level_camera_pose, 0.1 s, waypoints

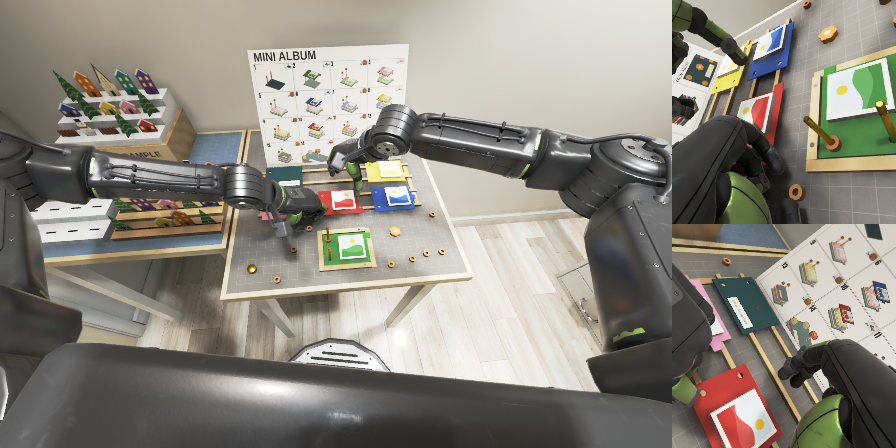R 24 453 426, 1 100 -1, -59 1 80, 74, tips 15 2 125, 24 91 126, 7 91 125, -10 41 66, -21 39 59. L -70 525 341, 0 100 0, -82 0 -58, 13, tips 18 -27 106, 17 -67 108, 6 -44 74, -10 -40 66, -22 -39 59. Base. Head 5 57. Camera 548, 0 84 55, 100 0 0
R506613357501600499441501580074t500500500i500500500m500500500r500500500l500500500 L483631335500600500418500442013t500500500i500500500m500500500r500500500l500500500 B500500500 E500500

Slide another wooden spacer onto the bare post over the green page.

R506613357501600499441501581074i500499500m500499500r500500499l501500499 L482638336500600500418500442013m500500499r500500499 E501499
